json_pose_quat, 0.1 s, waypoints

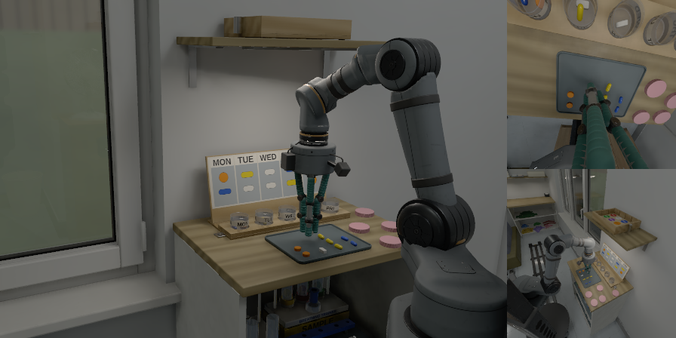R 342 -332 839, 0 0 -100, 12 -99 0, 14. Base. Camera 183 742 1253, 26 -93 -25, -96 -27 2
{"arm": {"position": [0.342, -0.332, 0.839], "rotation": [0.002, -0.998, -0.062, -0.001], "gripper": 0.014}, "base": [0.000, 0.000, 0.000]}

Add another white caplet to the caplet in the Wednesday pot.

{"arm": {"position": [0.395, -0.411, 0.859], "rotation": [0.000, -0.998, -0.062, 0.000], "gripper": 0.011}, "base": [0.000, 0.000, 0.001]}
